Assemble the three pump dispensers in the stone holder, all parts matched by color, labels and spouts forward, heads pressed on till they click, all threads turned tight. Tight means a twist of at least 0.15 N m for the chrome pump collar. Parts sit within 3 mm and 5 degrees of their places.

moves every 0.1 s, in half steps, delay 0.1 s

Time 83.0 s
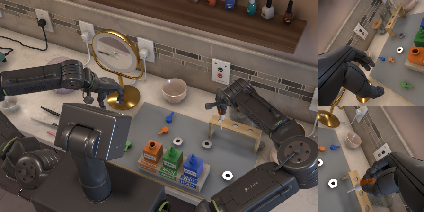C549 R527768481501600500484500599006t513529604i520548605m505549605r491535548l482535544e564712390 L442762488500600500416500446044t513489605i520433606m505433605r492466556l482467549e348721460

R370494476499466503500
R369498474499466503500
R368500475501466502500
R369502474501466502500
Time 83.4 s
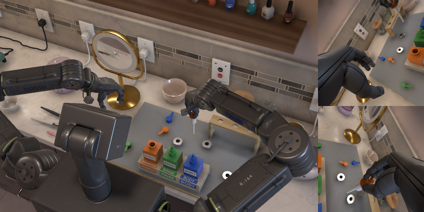C549 R504767477500600500464500593006t513529604i520548605m505549605r492536547l482535543e559709397 L442762488500600500416500446044t513489605i520433606m505433605r492466556l482467549e349721460

R370504476500466500500e456490556
R379506477500468500500e453492555
R391510479501470502500e453496551
R420518482501478502500
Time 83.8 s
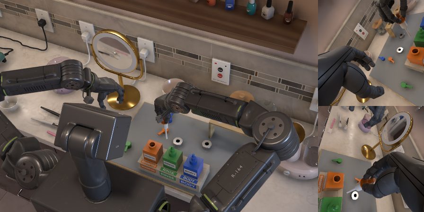C549 R481768473501600500445501584006t513529604i520548605m505549605r492536547l482535543e552707406 L442762488500600500416500446044t513489605i520433606m505433605r492466556l482467549e349721460

R448522488501484502500
R476516492
hold
R500502496
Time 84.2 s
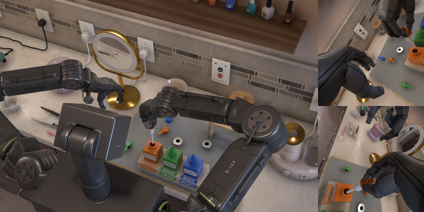C549 R472771472500600500438500578006t513529604i520548605m505549605r492536547l482535543e547708412 L442762488500600500416500446044t513489605i520433606m505433605r492466556l482467549e349721460

Ri499496498
hold
hold
hold
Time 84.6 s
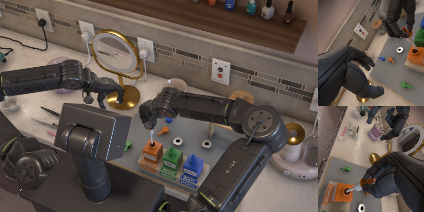C549 R472771472500600500438500578006t513529604i520547605m505549605r492536547l482535543e547708412 L442762488500600500416500446044t513489605i520433606m505433605r492466556l482467549e349721460

hold
R503500497
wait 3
R500498496504500499500
R498500494508500499500
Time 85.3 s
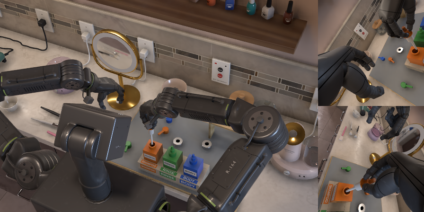C549 R473771472500600500438500578006t513529604i520547605m505549605r492536547l482535543e547708412 L442762488500600500416500446044t513489605i520433606m505433605r492466556l482467549e349721460

R498500494512500497500
R498502494512500497500
R500506494510500498500m500495497
R500514496
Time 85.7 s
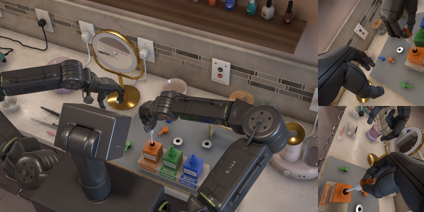C549 R472772472501600506438496578006t513529604i520547605m505549605r492536547l482535543e547708412 L442762488500600500416500446044t513489605i520433606m505433605r492466556l482467549e349721460

R501526497
R501538497500500500500
R500550496e496528517
R500558496e500530515
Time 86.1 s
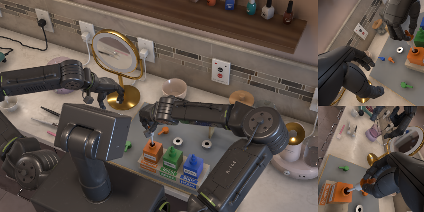C549 R472776472502600508438495578006t513529604i520547605m505549605r492536547l482535543e547710412 L442762488500600500416500446044t513489605i520433606m505433605r492466556l482467549e349721460

R500560496
R501556497
R501548497
R501538497
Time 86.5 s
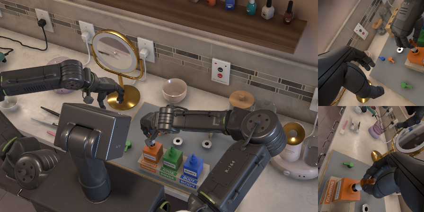C549 R472786471502600508438495578006t513529604i520547605m505549605r492536547l482535543e547716415 L442762488500600500416500446044t513489605i520433606m505433605r492466556l482467549e349721460

R500530496
R500524496
R501520497
R501516497
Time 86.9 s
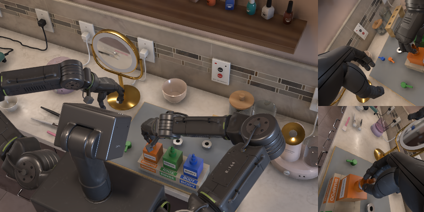C549 R472792471502600508438495578006t513529604i520547605m505549605r492536547l482535543e548722416 L442762488500600500416500446044t513489605i520433606m505433605r492466556l482467549e349721460

hold
hold
hold
R501500497500498500500t499506499i499497500m500496499
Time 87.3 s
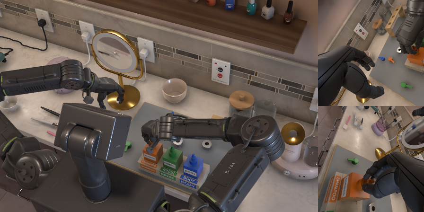C549 R472794471502600508438495578006t513529604i520547605m505549605r492536547l482535543e548723417 L442762488500600500416500446044t513489605i520433606m505433605r492466556l482467549e348721460

R501500497500496500500t500502500i500499500m500499500
R501498497500496500500t500499500i500501500m500501500
R501494497
R501476497t500498499i500502499m500502499
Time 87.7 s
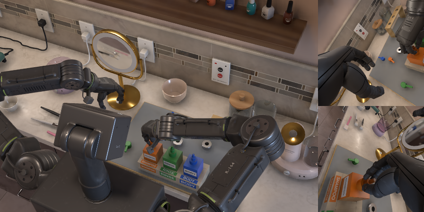C549 R472794471502600508437495577008t513528604i520548605m505550605r492536547l482535543e548723417 L442762488500600500416500446044t513489605i520433606m505433605r492466556l482467549e349721460

R504456500500498500500t500498500i500503500m500502500
R524450518497490499500t500494500i500508500m500506500r500499501l500500501
R547458542497482499500t500489500i500513500m500511500r500498503l500499503
R569486565496474500500t500484500i500517500m500516500r500499505
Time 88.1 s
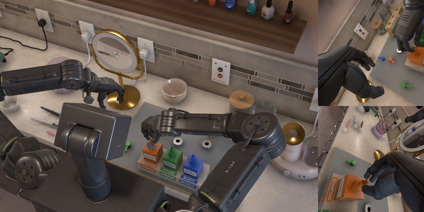C549 R473789472502600507435496576014t513525604i520552605m505553605r492536547l482535543e548718415 L442762488500600500416500446044t513489605i520433606m505433605r492466556l482467549e349721460

R581518580496470500500t500485500i500516500m500515500l500499504
R581556575494468500500r500500502l501499503
R571584565494466502500r500500502l501499503
R552600544496468501500
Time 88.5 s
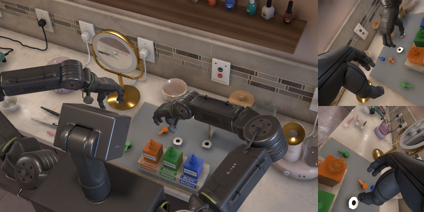C549 R486790485501600504423499564049t513509604i520570605m505570605r492534552l482533548e549724415 L442762488500600500416500446044t513489605i520433606m505433605r492466556l482467549e349721460

R534604525496470501500r500500502e475604523
R517588510497476499500r500500502l500500501
R508566503497482499500
R502538499500490500500
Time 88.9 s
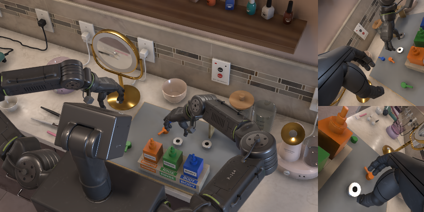C549 R493808492500600500413500549052t513507604i520572605m505571605r492534554l482532550e547743419 L442762488500600500416500446044t513489605i520433606m505433605r492466556l482467549e348721460

hold
hold
hold
hold
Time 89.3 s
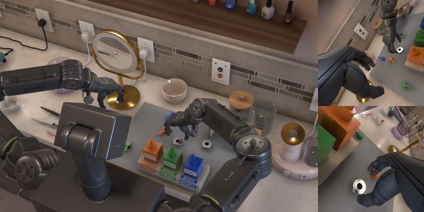C549 R494813492499600500411500545052t513507604i520572605m505571605r492534555l482533550e545747419 L442762488500600500416500446044t513489605i520433606m505433605r492466556l482467549e348721460

R501520497501500497500t500504500i499498500m500499500
R501540497t500508500i499495500m500497500r500500499l500501499
R499552498t500503500i500498500m500499500r500500501l500501500
R499548498t500499500m500499500
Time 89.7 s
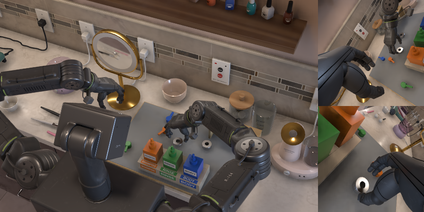C549 R494817492501600500411500545045t513512604i520569605m505570605r492534555l482533550e544749420 L442762488500600500416500446044t513489605i520433606m505433605r492466556l482467549e348721460

R499532498l500500501
hold
hold
hold
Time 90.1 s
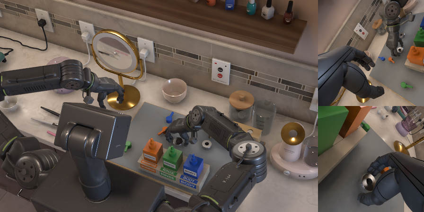C549 R494823493501600500411500545047t513509604i520569605m505569605r492534556l482533550e542753420 L442762488500600500416500446044t513489605i520433606m505433605r492466556l482467549e348721460

Rt500503500i500497500m500497500
Rt500506500i500495500m500495500
Ri500495500
Rt500504500i500495500m501495500
Rt500504500i500496500m501495500
